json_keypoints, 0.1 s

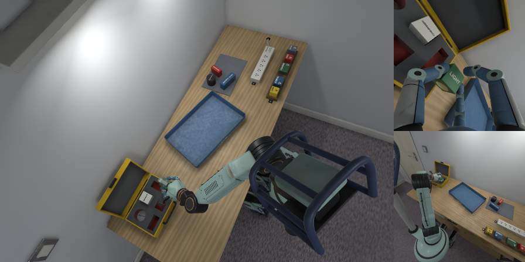R 514 311 1010, 85 -11 -51, 16 -88 45, 37, tips 0 -30 147, 15 8 143, -27 17 147. Base. Camera 123 391 2085, 30 -33 -90, -89 -44 -14
{"arm": {"points": [411.9, 324.7, 1071.0, 509.7, 336.3, 996.7, 518.7, 286.4, 1022.5], "thumb": [0.0, -30.5, 146.8], "index": [15.1, 8.5, 142.5], "middle": [-26.7, 16.9, 146.8]}, "base": [0.0, 0.0, 0.000]}

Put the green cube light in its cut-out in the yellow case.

{"arm": {"points": [407.3, 375.4, 1071.7, 505.9, 387.7, 1001.3, 514.9, 351.7, 1020.0], "thumb": [0.0, -18.9, 143.5], "index": [14.9, 8.3, 142.4], "middle": [-16.3, 3.2, 141.7]}, "base": [-0.2, 0.0, 0.000]}
